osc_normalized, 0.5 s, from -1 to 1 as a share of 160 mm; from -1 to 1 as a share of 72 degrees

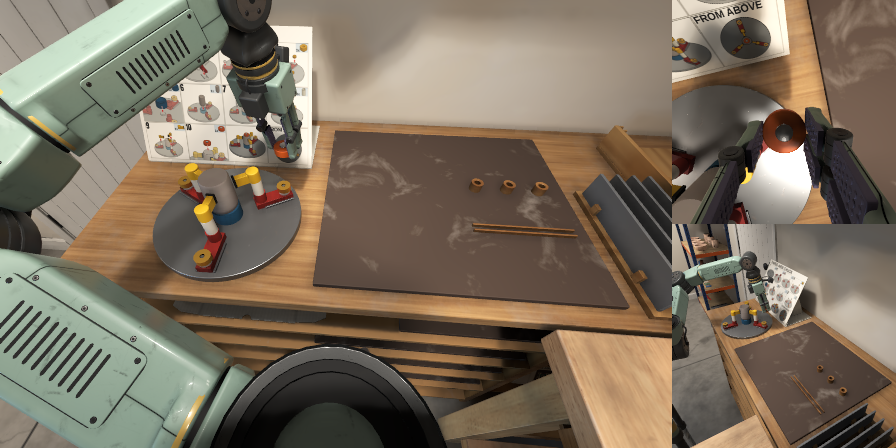R 705 70 1010, 21 -8 -97, -36 -93 0, 37. Camera 232 -4 1338, 63 -4 -78, -6 -100 0

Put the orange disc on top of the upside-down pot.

[-0.294, 0.610, 0.108, 0.002, 0.003, -0.010, 0.55]
